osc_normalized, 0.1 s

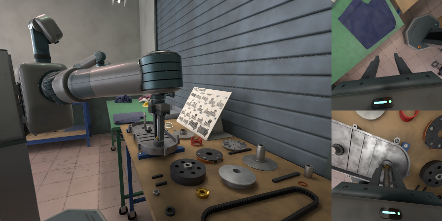R 421 -378 894, 0 1 -100, -20 -98 -1, 33. L 487 379 1065, 0 0 -100, -80 -60 0, 56. Base. Camera -85 -962 1188, 67 71 -21, 72 -69 -1

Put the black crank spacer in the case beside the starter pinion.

[-0.004, -0.002, 0.084, 0.000, 0.000, 0.000, 0.49, 0.000, 0.000, 0.000, 0.000, 0.000, 0.000, 0.13, 0.000, 0.000, 0.000]
